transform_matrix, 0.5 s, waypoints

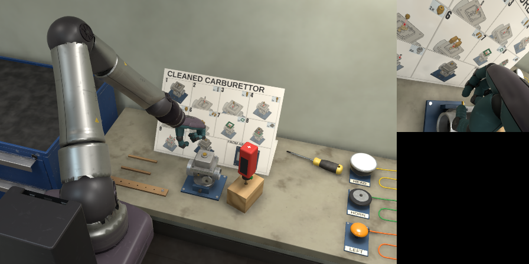R 558 -54 129, -13 -13 -98, 88 -48 -5, 6, tips 18 32 106, 18 62 108, 6 43 74, -10 40 66, -21 39 59. Base. Camera -445 -399 1097, 72 23 -65, 30 -95 0
matrix: 0.465 0.876 -0.130 0.558 0.867 -0.480 -0.132 -0.054 -0.178 -0.051 -0.983 0.129; gripper: 0.006; thumb: 0.018 0.032 0.106; index: 0.018 0.062 0.108; middle: 0.006 0.043 0.074; ring: -0.010 0.040 0.066; little: -0.021 0.039 0.059
base: 0.000 0.000 0.000

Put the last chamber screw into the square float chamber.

matrix: 0.088 0.996 -0.031 0.528 0.971 -0.093 -0.218 0.021 -0.220 -0.011 -0.975 0.070; thumb: 0.017 0.031 0.106; middle: 0.006 0.044 0.075; ring: -0.010 0.040 0.065; little: -0.021 0.039 0.060
base: 0.000 0.000 -0.001
